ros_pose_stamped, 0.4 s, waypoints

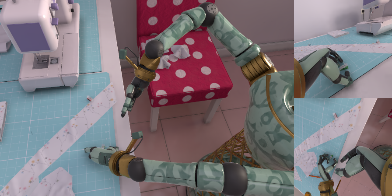R 504 -130 101, 52 83 -19, 6 -26 -96, 14, tips 12 21 105, 13 58 106, 6 36 62. L 584 -68 4, 1 -58 -81, -99 12 -10, 21, tips 15 -14 91, 14 -60 92, 6 -36 62. Camera 520 236 708, -13 -55 -83, -98 18 3
right_pose: {position: {x: 0.5037, y: -0.1297, z: 0.1006}, orientation: {x: -0.759, y: 0.140, z: -0.233, w: 0.592}}
right_gripper: {position: 0.0137}
right_thumb: {thumb_x: 0.0125, thumb_y: 0.0207, thumb_z: 0.1046}
right_index: {index_x: 0.0127, index_y: 0.0580, index_z: 0.1056}
right_middle: {middle_x: 0.0055, middle_y: 0.0362, middle_z: 0.0619}
left_pose: {position: {x: 0.5843, y: -0.0676, z: 0.0042}, orientation: {x: 0.619, y: -0.724, z: 0.236, w: 0.193}}
left_gripper: {position: 0.0212}
left_thumb: {thumb_x: 0.0147, thumb_y: -0.0142, thumb_z: 0.0905}
left_index: {index_x: 0.0141, index_y: -0.0595, index_z: 0.0916}
left_middle: {middle_x: 0.0056, middle_y: -0.0365, middle_z: 0.0619}

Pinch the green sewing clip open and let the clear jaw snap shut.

right_pose: {position: {x: 0.5042, y: -0.1296, z: 0.1004}, orientation: {x: -0.759, y: 0.140, z: -0.232, w: 0.592}}
right_gripper: {position: 0.0136}
right_thumb: {thumb_x: 0.0126, thumb_y: 0.0209, thumb_z: 0.1046}
right_index: {index_x: 0.0127, index_y: 0.0577, index_z: 0.1056}
right_middle: {middle_x: 0.0055, middle_y: 0.0363, middle_z: 0.0620}
left_pose: {position: {x: 0.5841, y: -0.0616, z: 0.0259}, orientation: {x: 0.618, y: -0.725, z: 0.236, w: 0.193}}
left_gripper: {position: 0.0211}
left_thumb: {thumb_x: 0.0137, thumb_y: -0.0154, thumb_z: 0.0905}
left_index: {index_x: 0.0133, index_y: -0.0603, index_z: 0.0917}
left_middle: {middle_x: 0.0056, middle_y: -0.0365, middle_z: 0.0621}
